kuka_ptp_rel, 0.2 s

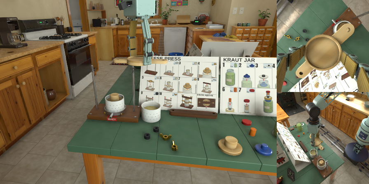R joints 11 41 83 0 56 43, 889 -164 315, 0 -1 -100, 80 60 0, 112. Torso joints 144. Base. Camera 132 -280 491, 90 15 -40, 15 -99 -2

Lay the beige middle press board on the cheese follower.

PTP_REL {A1 -2.93, A2 0.19, A3 -0.86, A4 -0.02, A5 0.66, A6 2.95}
GRIP(102.5)
